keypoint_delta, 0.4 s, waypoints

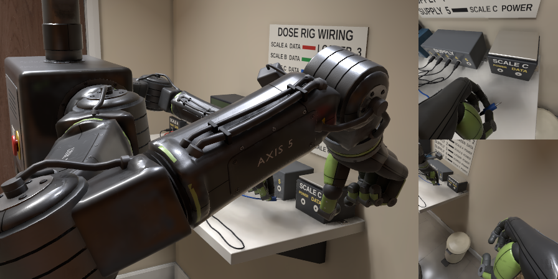R 173 243 560, -11 97 21, 74 -6 67, 10, tips 18 29 106, 17 65 108, 6 43 74, -10 40 66, -21 39 60. L 157 450 1101, 25 91 -34, -37 -23 -90, 0, tips 18 -36 106, 19 -56 108, 7 -44 63, -10 -41 57, -22 -41 52. Base. Camera 504, 0 25 97, 100 -1 0

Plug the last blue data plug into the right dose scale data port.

R500500500496500498503499504t500500500i500500499m500500500r500500500l500500500 L504513484544474482523484480t503478484i506523481m500499499r500497498l500499499 B500500500
